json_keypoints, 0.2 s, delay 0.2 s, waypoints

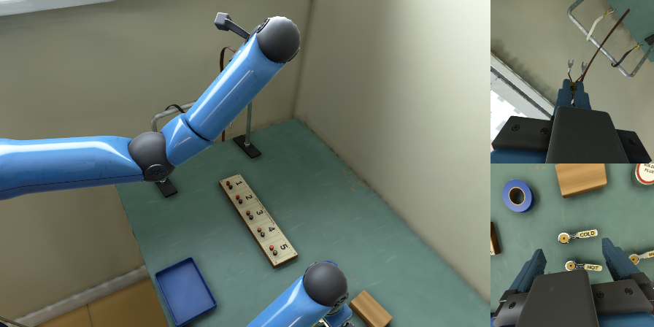R 597 -288 93, 29 -4 -96, -10 -100 1, 94. L 706 175 490, 30 77 -56, -84 -6 -54, 9. Camera 210 -399 888, 49 52 -70, 76 -64 5
{"right": {"points": [561.6, -283.5, 208.1, 602.3, -231.4, 92.9, 591.1, -344.9, 94.0]}, "left": {"points": [669.8, 81.8, 557.3, 693.7, 173.8, 482.6, 718.1, 175.5, 498.1]}}

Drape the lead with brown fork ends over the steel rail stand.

{"right": {"points": [562.2, -283.4, 208.5, 603.0, -231.3, 93.2, 591.8, -344.8, 94.4]}, "left": {"points": [665.2, 99.7, 604.4, 687.6, 199.2, 540.4, 705.2, 199.3, 549.9]}}
